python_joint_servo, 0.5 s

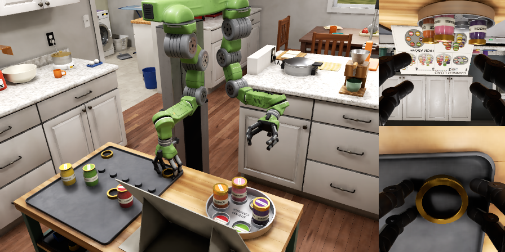R joints 73 -52 47 102 140 119 56, 138 -382 19, 0 0 -100, 98 18 0, 60, tips 18 -38 147, 18 39 147, -18 38 147, -18 -39 146. L joints -15 -21 33 87 88 -82 -138, 433 -116 157, 18 -92 -34, 98 19 0, 67, tips 18 42 146, 18 -41 146, -18 -42 147, -18 42 146. Torso joints 818. Base. Camera 1075 -1181 883, -62 63 -46, 73 68 -5
right.servo_j([1.272, -0.914, 0.815, 1.788, 2.437, 2.085, 0.984])
right.gripper.move(0.060)
right.move_thumb(0.018, -0.038, 0.147)
right.move_index(0.018, 0.039, 0.147)
right.move_middle(-0.018, 0.038, 0.147)
right.move_ring(-0.018, -0.039, 0.146)
left.servo_j([-0.262, -0.361, 0.575, 1.521, 1.534, -1.439, -2.401])
left.gripper.move(0.067)
left.move_thumb(0.018, 0.042, 0.146)
left.move_index(0.018, -0.041, 0.146)
left.move_middle(-0.018, -0.042, 0.147)
left.move_ring(-0.018, 0.042, 0.146)
torso.move(0.818)
base.move(0.000, 0.000, 0.000)

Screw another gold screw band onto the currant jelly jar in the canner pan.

right.gripper.move(0.029)
right.move_thumb(0.018, -0.027, 0.147)
right.move_index(0.018, 0.028, 0.147)
right.move_middle(-0.018, 0.029, 0.147)
right.move_ring(-0.018, -0.027, 0.147)
left.move_middle(-0.018, -0.042, 0.146)
left.move_ring(-0.018, 0.043, 0.147)
